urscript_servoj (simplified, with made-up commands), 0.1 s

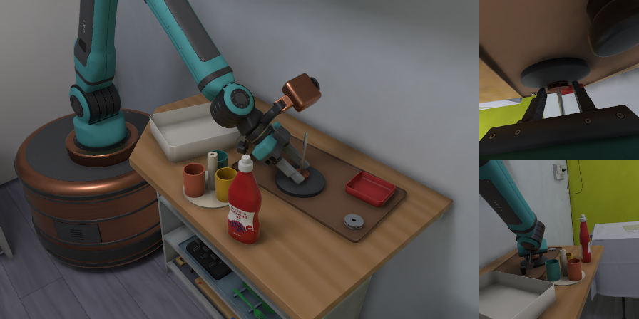R joints -7 17 115 97 18 -112, 867 167 717, 68 39 -62, -50 87 0, 50. Camera 1363 -460 1287, -62 54 -57, 65 76 2
servoj([-0.1206, 0.3019, 2.0073, 1.6895, 0.3172, -1.9534])
rq_move(139)

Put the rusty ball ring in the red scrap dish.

servoj([-0.1208, 0.3018, 2.0066, 1.6856, 0.3169, -1.9491])
